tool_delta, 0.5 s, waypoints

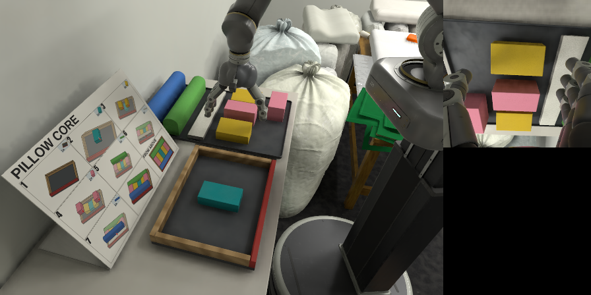R 56 568 818, 0 100 0, -97 0 26, 151, tips 0 -88 176, 30 86 178, 0 86 178, -30 86 178. Base. Camera 1572, 1 66 75, 100 -2 0

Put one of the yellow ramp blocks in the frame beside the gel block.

R501500553500500500464t500517500i500477500m500478500r500478500 B500500500
